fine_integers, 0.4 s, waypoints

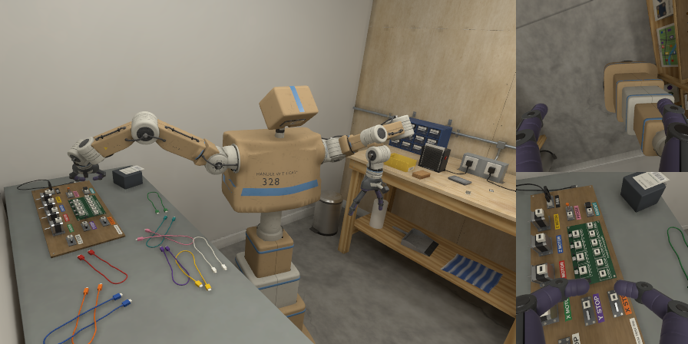R -211 -755 209, -65 0 -76, 2 100 -2, 26, tips 0 -22 130, 0 21 131. L 314 262 193, 0 0 -100, 0 -100 0, 126, tips 0 75 146, 0 -74 147. Base. Camera 1221 -620 814, -85 37 -38, 38 92 6
-21071,-75496,20927,-358,-24279,185,2552,0,-2160,13002,0,2053,13088,31407,26237,19324,31416,27,-36,12610,0,7456,14602,0,-7402,14656,0,0,0

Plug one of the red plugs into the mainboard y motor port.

-15065,-74773,18000,-5609,-25160,1498,2538,0,-2219,12953,0,2070,13104,31394,26230,19336,31415,22,-32,12610,0,7456,14602,0,-7402,14657,3,1,0
